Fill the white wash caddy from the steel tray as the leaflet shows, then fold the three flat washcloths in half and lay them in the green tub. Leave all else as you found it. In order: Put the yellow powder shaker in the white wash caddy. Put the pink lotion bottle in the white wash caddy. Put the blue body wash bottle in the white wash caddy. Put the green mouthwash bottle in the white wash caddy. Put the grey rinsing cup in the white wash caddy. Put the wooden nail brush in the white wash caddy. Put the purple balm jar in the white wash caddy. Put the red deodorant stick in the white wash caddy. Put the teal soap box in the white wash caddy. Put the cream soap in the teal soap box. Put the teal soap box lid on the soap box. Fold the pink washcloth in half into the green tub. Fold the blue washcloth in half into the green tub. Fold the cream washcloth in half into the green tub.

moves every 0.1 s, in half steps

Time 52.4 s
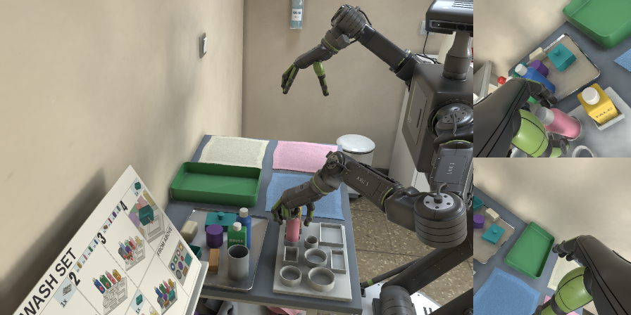C528 R551607553500600500401500516096t515488623i521606624m504606625r487607622l472604602e594569624 L540682494500600501599501484056t515489624i524417625m507418625r490459563l478461558e599624421

Lr500500502l500500502
Lr500500502
L501496501t500505500i499495500m500495500
L501486501r500501501l501500501
L501472501r500501501
L504454501i500499500
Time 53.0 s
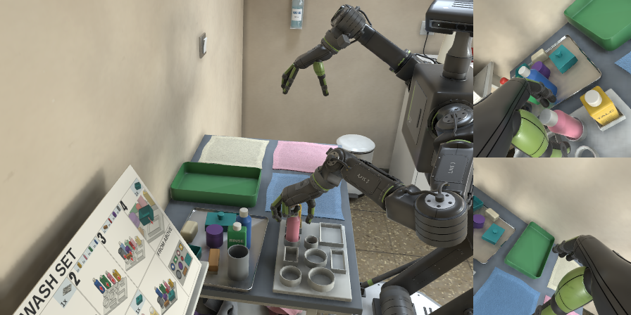C528 R551607553500600500401500516096t515488623i521606624m504606625r487607622l472604602e594569624 L540678494500600501599500484065t515493624i523413626m507413625r490460566l479461560e599623421

L503442503
L500436500
L494434500
L476448500
L456468500499500499500
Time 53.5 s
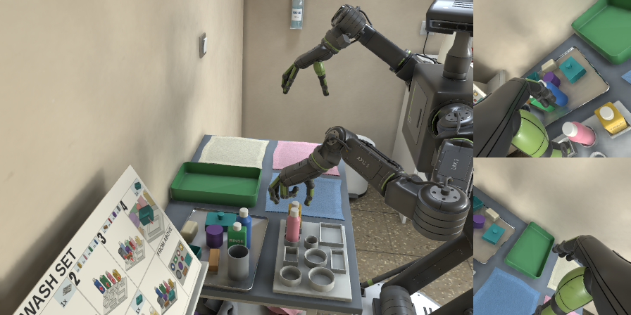C528 R552607553500600500401500516096t515488623i521606624m504606625r487607622l472604602e594569624 L537663493500600501599500484066t515494624i524413626m507413625r490460566l479461560e598620421

L439486501e468498517
L429496500
L425500499499502501500
L428500499
L433498498499500501500
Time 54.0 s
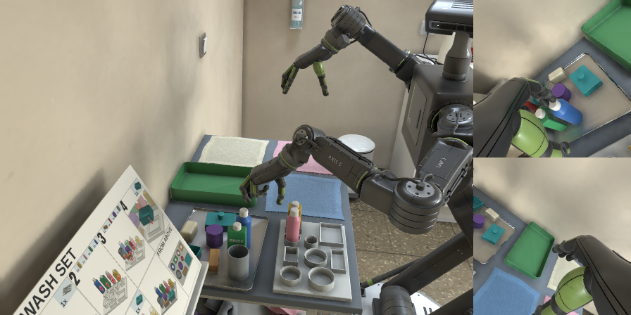C528 R551607553500600500401500516096t515488623i521606624m504606625r487607622l472604602e594570624 L517663493501600500599499483066t515494624i524413626m507413625r490460566l479461560e589621428

L443498499
L456498500
L469498501
L486498501
hold
